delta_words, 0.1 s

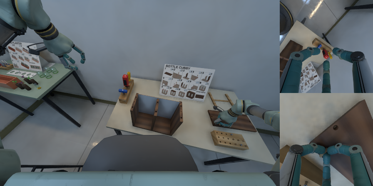R 619 711 305, 0 100 0, 98 0 19, 6, tips 0 -12 132, 9 6 132, -9 6 132. L -322 258 425, 0 95 31, -88 -15 46, 36, tips 0 26 147, 23 -13 147, -23 -13 147. Base. Head 0 49. Camera 729, 0 75 66, 100 0 0

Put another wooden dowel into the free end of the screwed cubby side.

R up 12 close 6t500503498i497498498m502498498 L right 0 open 1t500501500i500500500m500499500 B500500500
